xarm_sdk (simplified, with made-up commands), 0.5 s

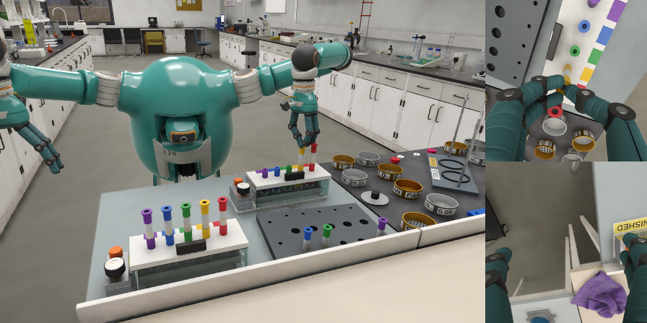R 552 -317 237, 1 0 -100, 0 100 0, 126, tips 0 -75 146, 12 74 147, -12 74 147. L 361 350 184, 7 2 -100, -90 -43 -7, 0, tips 0 6 142, 12 -10 145, -12 -10 145. Camera 1217 45 527, -90 14 -41, 15 99 1
right.set_servo_cartesian([551.5, -317.2, 236.9, 179.8, 0.5, -179.9])
right.set_gripper_position(850)
right.move_thumb(0.0, -74.9, 145.6)
right.move_index(11.5, 73.6, 146.7)
right.move_middle(-11.5, 73.6, 146.7)
left.set_servo_cartesian([360.7, 349.7, 184.1, -175.8, -0.6, -64.5])
left.set_gripper_position(0)
left.move_thumb(0.0, 6.4, 142.2)
left.move_index(11.5, -10.0, 145.1)
left.move_middle(-11.5, -10.3, 145.0)

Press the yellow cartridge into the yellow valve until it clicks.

right.set_servo_cartesian([553.2, -315.7, 237.0, 179.8, 0.4, -179.9])
left.set_servo_cartesian([361.8, 350.7, 180.2, -176.4, -0.2, -64.6])
left.move_thumb(0.0, -4.6, 137.1)
left.move_index(11.5, 0.6, 141.1)
left.move_middle(-11.5, 0.3, 141.0)
